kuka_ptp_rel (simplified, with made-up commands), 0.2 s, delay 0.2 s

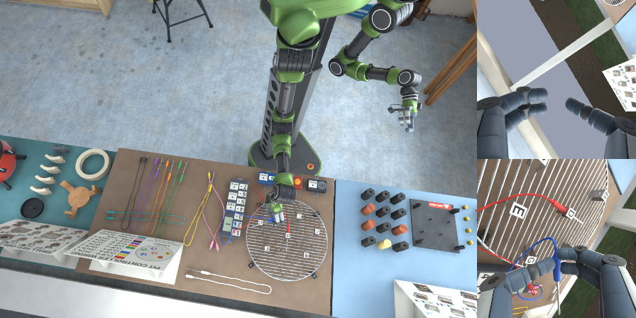R joints 31 7 99 -15 -112 -29, 481 -482 1013, 45 -20 -87, 89 0 46, 3, tips 0 -10 126, 12 9 130, -12 11 130. L joints 14 -21 145 39 -68 -78, 459 117 1320, 61 -78 13, 56 31 -77, 23, tips 0 21 129, 12 -20 131, -12 -20 131. Torso joints 809. Base. Camera 679 -767 2389, -36 19 -91, 48 88 0

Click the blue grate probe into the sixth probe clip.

R: PTP_REL {A1 0.01, A2 0.07, A3 0.36, A4 -0.04, A5 -0.40, A6 -0.13}
R: GRIP(0.0)
L: PTP_REL {A1 0.01, A2 0.10, A3 0.47, A4 -0.13, A5 -0.43, A6 0.37}
L: GRIP(23.0)
SET_torso({t1 -6.2})
